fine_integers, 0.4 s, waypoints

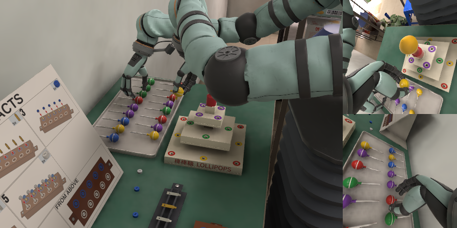R 574 -262 850, -14 -11 -98, 73 66 -18, 32, tips 12 17 104, 20 62 106, 5 62 105. L 439 -98 954, 38 29 -88, 45 77 45, 19, tips 13 -23 104, 20 -55 105, 5 -54 104. Base. Camera 403 713 1398, 6 -84 -54, -100 -8 2
57359,-26209,85043,-12373,-27900,2452,3218,1234,1703,10445,1978,6198,10569,545,6164,10527,43933,-9844,95444,7874,26754,5762,1865,1274,-2312,10408,1969,-5460,10497,494,-5416,10447,0,0,0

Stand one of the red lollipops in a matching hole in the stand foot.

57348,-26179,85056,-12384,-27928,2445,3233,1248,1607,10449,1977,6210,10570,541,6102,10526,43876,-8882,94267,5415,29385,4217,447,1440,-3201,10198,1869,-4865,10397,490,-5229,10357,20,8,2
